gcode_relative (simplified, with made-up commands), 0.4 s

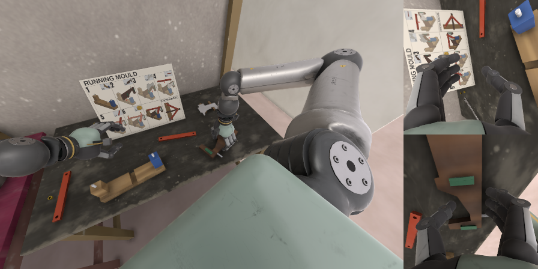R 353 -368 37, 0 0 -100, -99 -13 0, 57, tips 0 -39 145, 23 36 146, 0 36 146, -23 36 146. L 538 6 192, 42 -61 -67, -57 40 -72, 42, tips 0 31 145, 23 -29 147, 0 -29 147, -23 -29 147. Base. Camera 113 -49 587, 48 -39 -79, -63 -78 0

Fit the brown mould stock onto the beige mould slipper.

T1 G91 G1 X0.2 Y0.0 Z-14.4 A-0.3 B-0.2 C0.0 S56.0
T1 M100 (thumb) 0.0 -9.7 1.9
T1 M100 (index) 0.0 4.1 0.5
T1 M100 (middle) 0.0 4.1 0.5
T1 M100 (ring) 0.0 4.1 0.5
